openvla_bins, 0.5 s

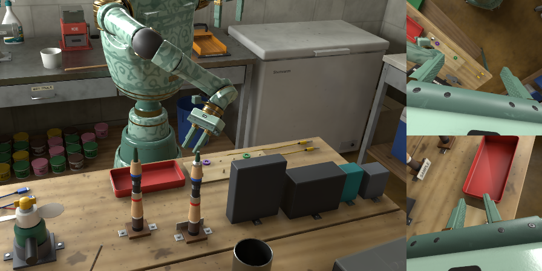R -39 39 1377, -50 85 -13, -75 -36 55, 34. L 86 -392 1472, -5 86 50, 63 -36 69, 110. Base. Camera 827, 5 -86 -50

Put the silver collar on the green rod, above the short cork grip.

141 147 174 127 137 132 80 128 128 128 128 128 128 255 128 128 128
